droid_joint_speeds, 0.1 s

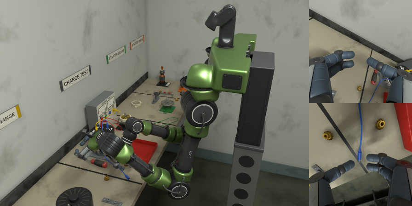R joints -44 17 102 14 -81 160, 446 166 59, 0 -1 -100, -40 -92 1, 24, tips 0 -21 129, 12 21 131, -12 20 131. L joints 28 5 132 59 -81 89, 582 331 257, 84 8 -54, 27 -92 29, 25, tips 0 22 129, 12 -21 130, -12 -21 130. Torso joints 619. Base. Camera -99 1115 964, 33 -83 -44, -93 -37 -2

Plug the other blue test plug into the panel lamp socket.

[0.00, -0.01, -0.03, 0.00, 0.04, -0.01, 0.80, 0.000, 0.000, 0.000, 0.000, 0.000, 0.000, 0.000, 0.000, 0.000, 0.02, -0.02, -0.01, 0.04, 0.03, -0.05, 0.80, 0.000, 0.000, 0.000, 0.000, 0.000, 0.000, 0.000, 0.000, 0.000, 0.000, 0.000, 0.000, 0.00]
